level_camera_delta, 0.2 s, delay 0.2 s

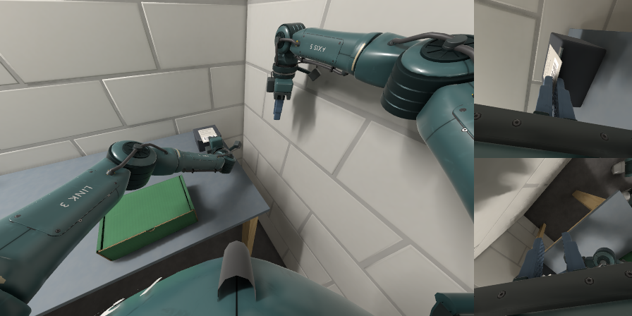R 138 253 510, 2 100 3, -13 4 -99, 28. L -120 432 602, -38 16 91, 6 99 -15, 4. Base. Head 0 42. Camera 510, 0 67 74, 100 0 0

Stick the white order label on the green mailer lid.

R500500500500500500500 L500494500500500500496
